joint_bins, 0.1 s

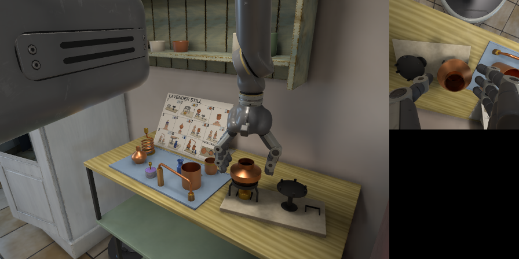R joints 20 62 5 102 -19 19 -98, 552 -140 122, 1 0 -100, 2 100 0, 98, tips 0 -61 176, 30 59 178, 0 60 178, -30 59 178. Torso joints 894. Base. Camera -84 -228 484, 87 33 -38, 34 -94 -2

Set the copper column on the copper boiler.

128 121 130 130 127 135 127 155 128 133 128 128 124 129 128 125 128 128 124 129 128 128 128 128
